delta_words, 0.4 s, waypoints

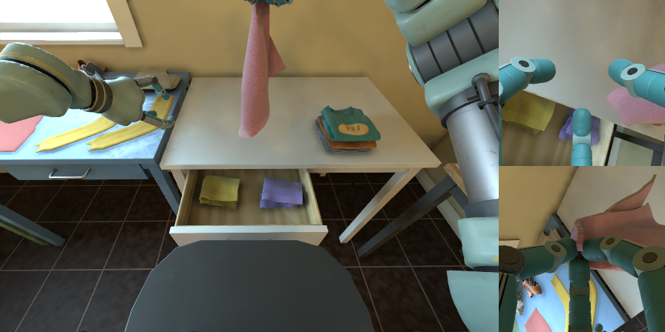R 30 71 491, -7 60 79, -2 80 -61, 4, tips 0 -12 145, 9 3 144, -9 2 143. L -218 284 434, 32 64 70, 26 -77 58, 50, tips 0 33 147, 28 -16 147, -28 -16 147. Base. Head 0 49. Camera 1294, 0 75 66, 100 0 0

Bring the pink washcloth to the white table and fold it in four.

R right 4 down 4 near 1 tipnear 4 cw 10 tipleft 9 close 4t500508496i489495494m512495493 L left 1 close 1t500501500i500500500m500500500 B500500500 E499500
